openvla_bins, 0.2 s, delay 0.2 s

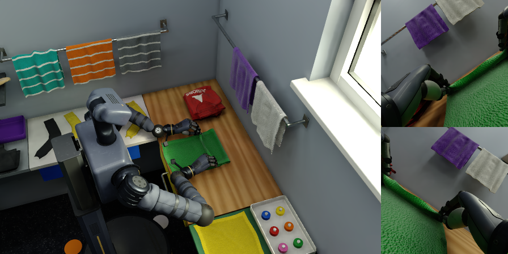R 115 176 1985, 70 9 71, 49 -78 -39, 0, tips 16 39 124, 22 51 126, 4 49 127, -12 47 122, -28 49 109. L 44 32 2120, 82 33 48, -56 62 55, 0, tips 16 -41 125, 22 -54 127, 3 -48 125, -12 -47 122, -28 -49 109. Base. Camera 2397, -1 -69 -73

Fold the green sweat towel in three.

123 129 127 128 128 128 0 128 128 128 128 128 128 128 128 128 128 128 128 128 128 128 124 129 127 128 128 128 0 128 128 128 128 128 128 128 128 128 128 128 128 128 128 128 128 128 128
